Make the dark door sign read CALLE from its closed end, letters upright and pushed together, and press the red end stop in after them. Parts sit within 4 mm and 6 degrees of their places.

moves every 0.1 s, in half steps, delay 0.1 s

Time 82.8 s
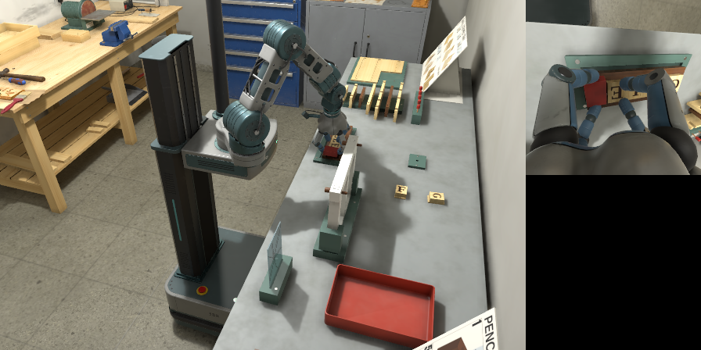C537 R561729601511596526587478545053t500455657i527500653m500527653r454500656e514613557

R498506501495502482500r521503495
R498500501494502476500r521503495
R500498500494500476500r522503495
R502508499r522503495
R502516499r522503495
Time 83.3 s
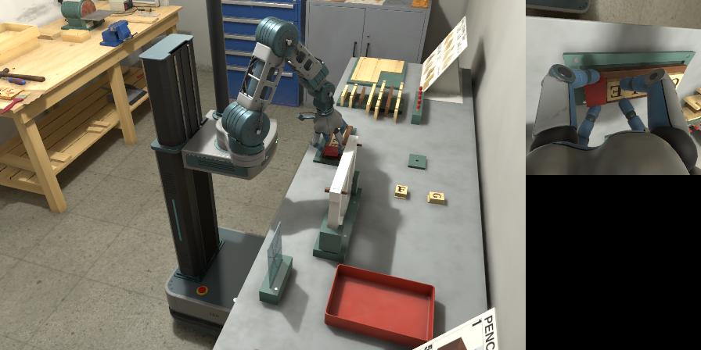C537 R561729601526594521583467546052t500456657i527500653m500527653r452500657e509612559

R502518499501500502500t500511498r522503494
R503516501504500507500t500509499r523503494
R504514500507500512500t500510498
R504512500508500514500
R504514500507500512500
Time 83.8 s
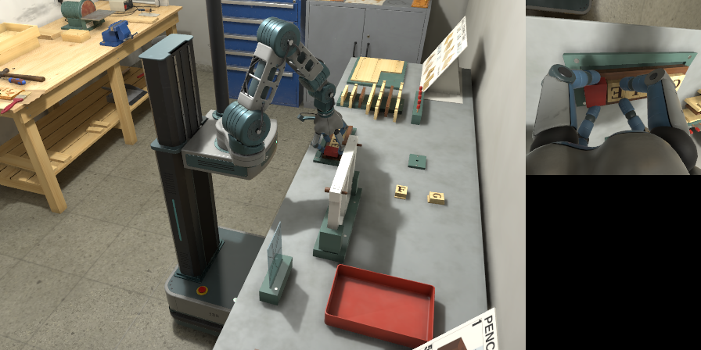C537 R561729601519595523585472545051t500457656i527500653m500527653r451500657e512612558

R504514498507500512500
R504516498
hold
hold
R496514505501498493500
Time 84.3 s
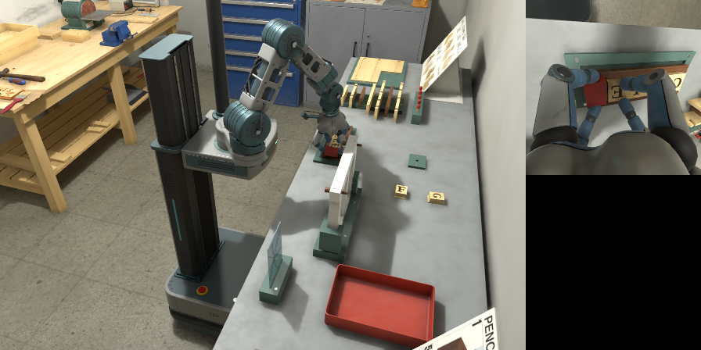C537 R562729601514596524587476544053t500455656i527500653m500527653r453500656e514613558

R492512507498498483500
R491506505496498480500
R496504505497498481500
R497512504499500487500
R499522503502500495500
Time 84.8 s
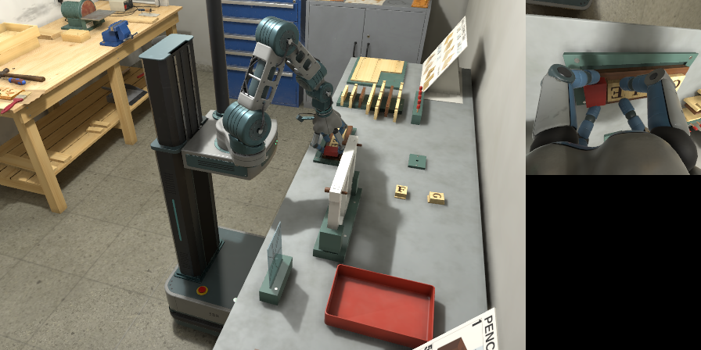C537 R561729601527594520582467547051t500457656i527500653m500527653r451500657e508611560

R501524502504500503500
R504522503507500508500
R505516504508502511500
R506514503509502513500
R505514502509500513500
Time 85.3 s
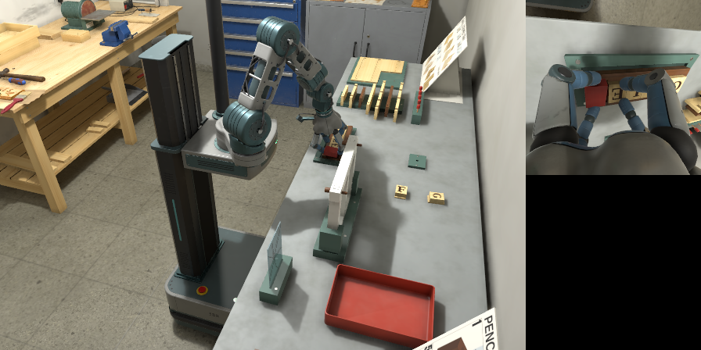C537 R561730601521595521584471545049t500459655i527500653m500527653r450500657e512612559

R504516503508498511500
R504518503507498508500
hold
hold
R503488501
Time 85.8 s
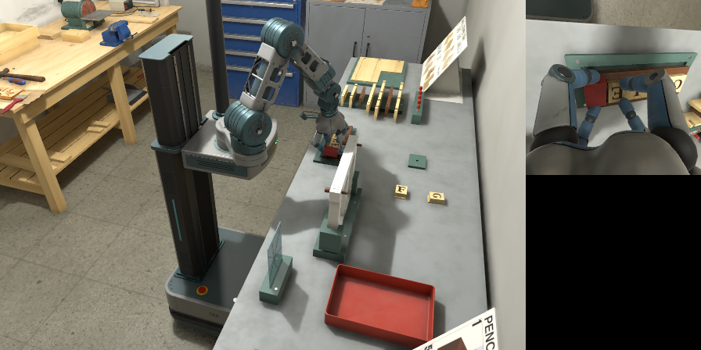C537 R561730601516596522586475545051t500457656i527500653m500527653r452500656e513613558

R513462499
R551452493
R586462487e530510488
R611484487e559528499
R618498486499498498500
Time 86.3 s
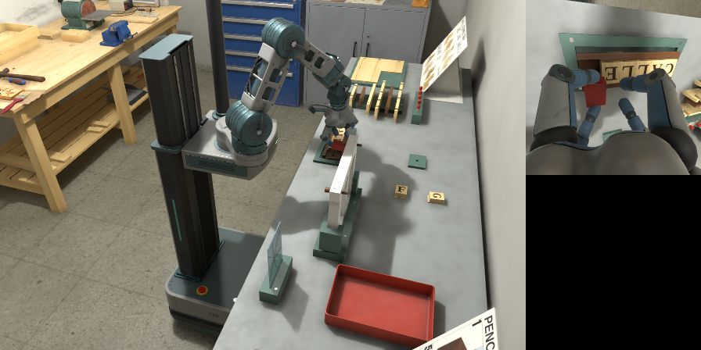C537 R571722600515596525586475545051t500456656i527500653m500527653r452500657e515612555

R618502486
R619502487
R619504487498500496500
R619504487
R619504487498500496500
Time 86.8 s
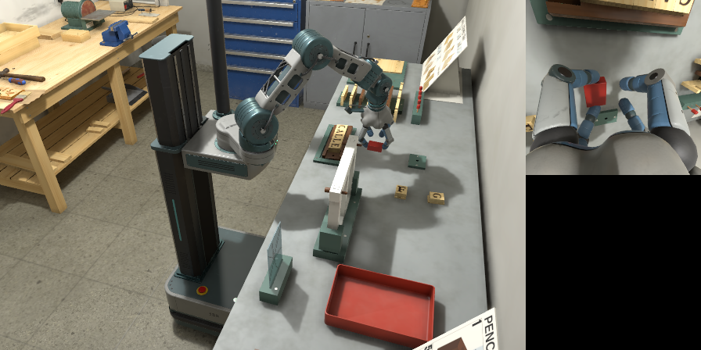C537 R606722596515596524585475546052t500456656i527500653m500527653r452500657e541624558

R618504486
R613506486
R603510489498500496500
R574526494e551552511
R542538497e532548505
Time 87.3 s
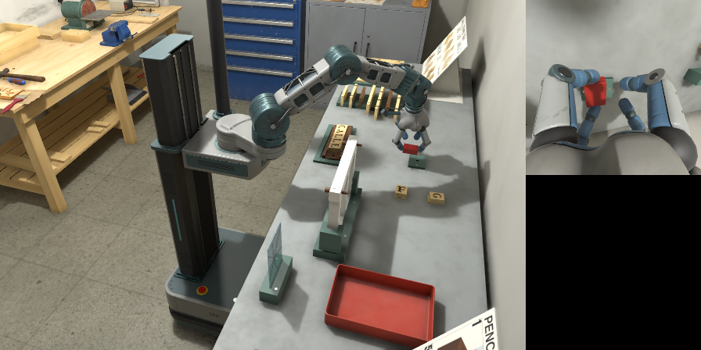C537 R636724592516596523585475547052t500456656i527500653m500527653r452500657e561639561

R517528498e515524503
hold
hold
hold
R500506500
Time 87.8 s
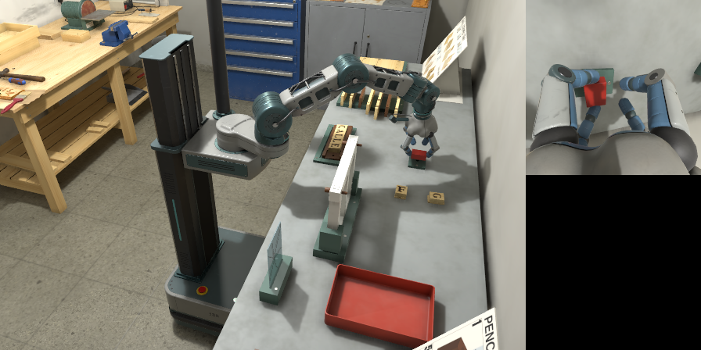C537 R639729592517596522585474547052t500456656i527500653m500527653r452500657e563642561

R501512502502502499500
R498512501
R500510500
R500508500
R500508500
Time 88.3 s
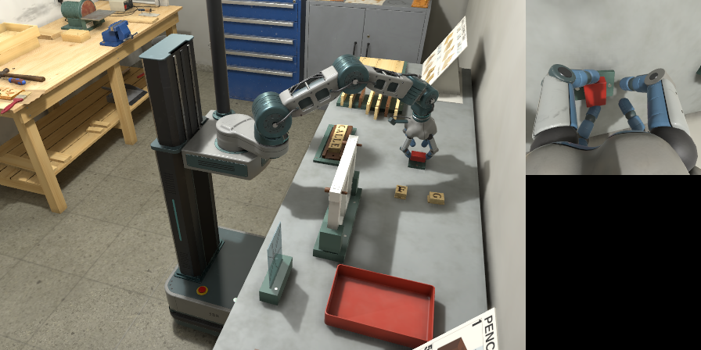C537 R640731592517596523585474546052t500456656i527500653m500527653r452500657e564643561

R500506500
R499504498
R500502500
hold
hold
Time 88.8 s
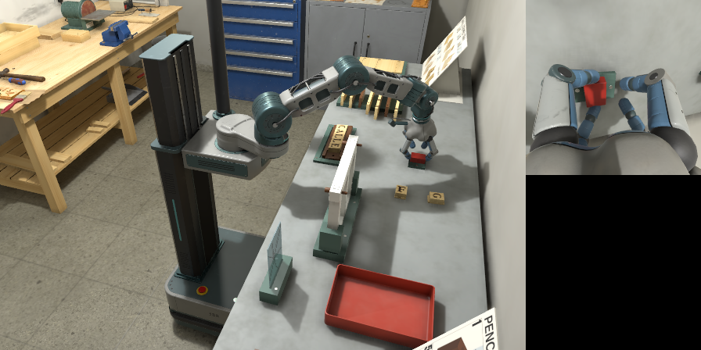C537 R640733592517596523585474546052t500456656i527500653m500527653r452500657e564643561

Rt500506499r511500498
Rt500499500r499500500
Rt500498500i502500500m500502500r498500500
Rt500496500i505500501m500505501r496500500
Rt500490500i519500502m500519502r491500500
Rt500486500i523500503m500523503r487500500
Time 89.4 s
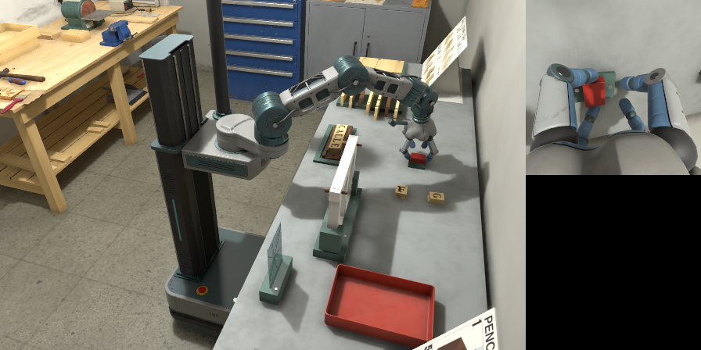C537 R640732592517596523585474546056t500453657i529500653m500529653r449500657e564643561

Rt500491501i521500503m500521503r491500500
Rt500499500i513500502m500513502r499500500
Rt500502500i507500501m500507501r505500500
Rt500502500m500504501
R496484500i502500500
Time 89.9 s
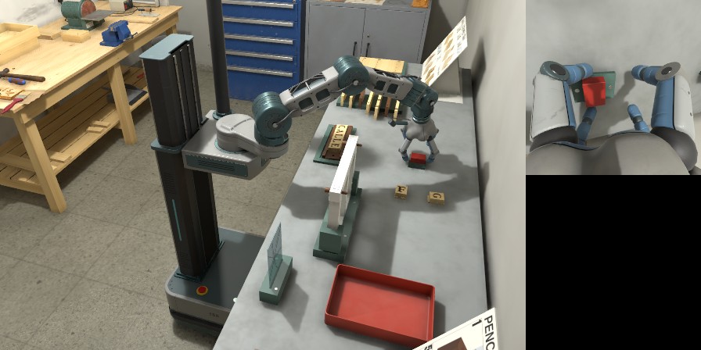C537 R640733592517596523585474546091t500443657i554500657m500553657r440500657e564643561

R490456503
R464444513499500507500t500494500i507500500m500507500r495500500
R424458528497500515500
R396478539495500523500
R386490542495500528500
